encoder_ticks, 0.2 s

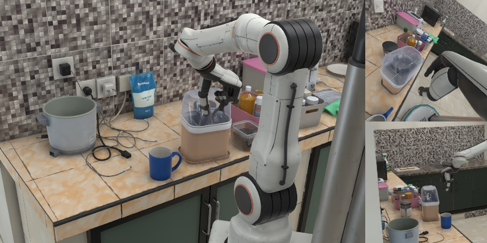R joints 52 -8 119 -63 74 80, 240 -444 246, 7 -10 -99, -68 -74 3, 24, tips 21 35 177, 21 98 178, 9 62 105, -14 57 94, -30 55 85. Torso joints 516. Camera 98 855 836, 17 -88 -44, -98 -20 3
2642,1954,3399,1331,2889,2955,24,21,35,177,21,98,178,9,62,105,-14,57,94,-30,55,85,516

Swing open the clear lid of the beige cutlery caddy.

2642,1965,3393,1331,2883,2960,24,21,34,177,21,99,178,9,62,106,-14,57,94,-29,55,84,516
